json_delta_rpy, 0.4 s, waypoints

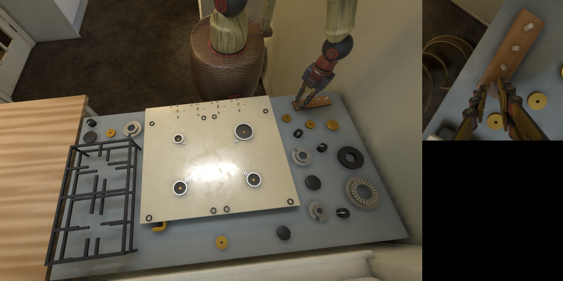R 343 271 45, 0 0 -100, 85 53 0, 21. Base. Camera 781 -193 747, -42 5 -91, 18 98 -4

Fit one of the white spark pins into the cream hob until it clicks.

{"arm": {"position": {"x": -1.1, "y": -0.5, "z": -4.6}, "rotation": {"roll": 0.1, "pitch": -0.1, "yaw": 0.0}, "grip": 0.00}, "base": {"forward": 0.1, "left": 0.0, "turn_left": 0.0}}
